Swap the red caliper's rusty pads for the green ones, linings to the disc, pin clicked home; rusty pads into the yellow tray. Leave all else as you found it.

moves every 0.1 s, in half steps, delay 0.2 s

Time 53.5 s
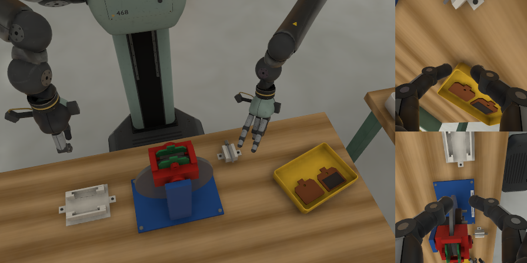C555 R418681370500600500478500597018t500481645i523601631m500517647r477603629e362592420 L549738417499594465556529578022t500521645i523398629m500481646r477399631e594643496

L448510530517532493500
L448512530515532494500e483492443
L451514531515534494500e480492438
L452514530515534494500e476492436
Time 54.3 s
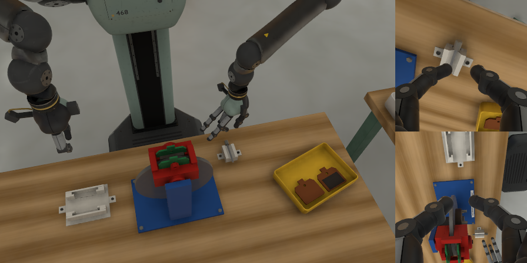C555 R418681371500600500478500597018t500481645i523601631m500517647r477603629e362592420 L527745430497599490590507543022t500521645i523398629m500481646r477399631e587641473

L492546506509522496500
L497534502506516498500
L498518501503508498500
hold
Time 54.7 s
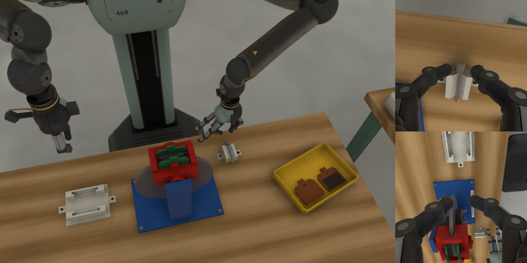C555 R418681370500600500478500597018t500481645i523601631m500517647r477603629e362592420 L524754432499600499597501525022t500521645i523398629m500481646r477399631e582645462

L500498503500500500500
hold
hold
hold
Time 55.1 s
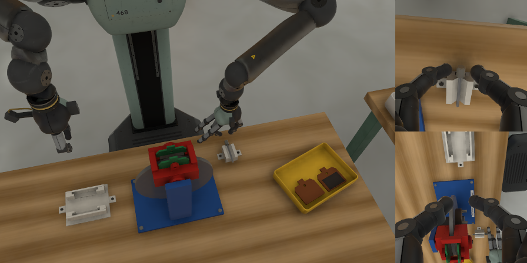C555 R418681371500600500478500597018t500481645i523601631m500517647r477603629e362592420 L524756432500600501597500523022t500521645i523398629m500481646r477399631e581647461

hold
hold
R501498502
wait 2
L500500500
L502508489
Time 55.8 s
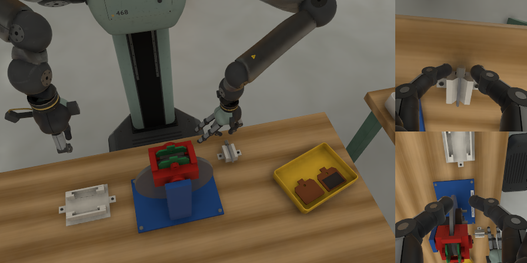C555 R418681370500600500478500597018t500481645i523601631m500517647r477603629e362592420 L524756432500600501597500523022t500521645i523398629m500481646r477399631e581647461

L505516479
L506522478
L506524481497502500500
L502524489
